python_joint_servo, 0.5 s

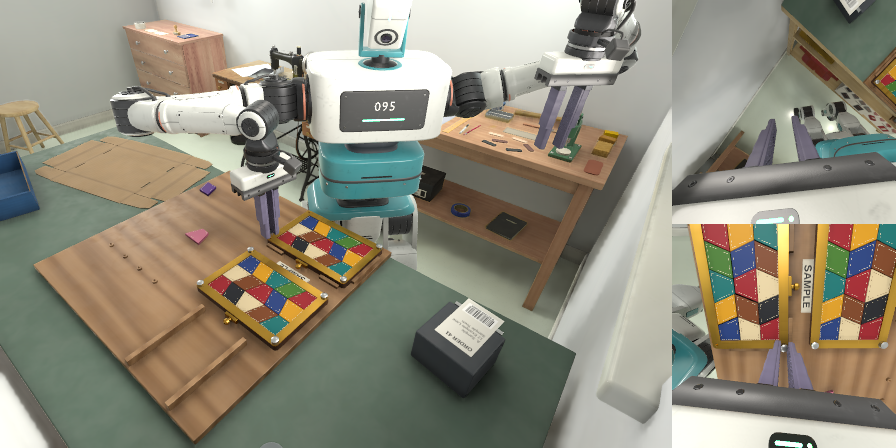R joints 98 76 -86 140 -79 96 30, 290 -276 51, 0 0 -100, 57 -82 0, 13. L joints 140 62 -99 109 126 -115 53, 329 300 261, 0 0 -100, 0 -100 0, 29. Torso joints 345. Base. Camera 992 -230 602, -78 12 -61, 13 99 2
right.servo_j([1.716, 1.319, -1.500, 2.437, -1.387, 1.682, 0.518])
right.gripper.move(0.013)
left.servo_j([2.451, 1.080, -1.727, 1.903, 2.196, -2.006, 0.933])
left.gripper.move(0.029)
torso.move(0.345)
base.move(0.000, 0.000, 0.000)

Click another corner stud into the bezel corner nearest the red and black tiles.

right.servo_j([1.701, 1.310, -1.509, 2.434, -1.407, 1.669, 0.521])
right.gripper.move(0.000)
